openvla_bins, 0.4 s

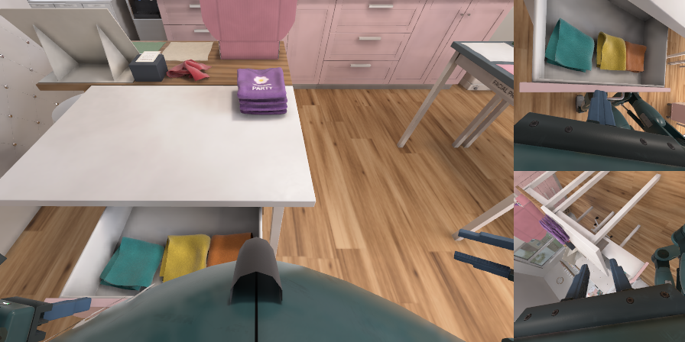R 404 146 437, -70 -14 69, -1 98 20, 37. L -324 247 413, 41 28 87, 91 -12 -39, 0. Base. Head 0 49. Camera 1289, 0 -66 -75

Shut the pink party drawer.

128 128 128 128 128 128 87 129 169 130 171 139 124 0 128 128 128 128 128
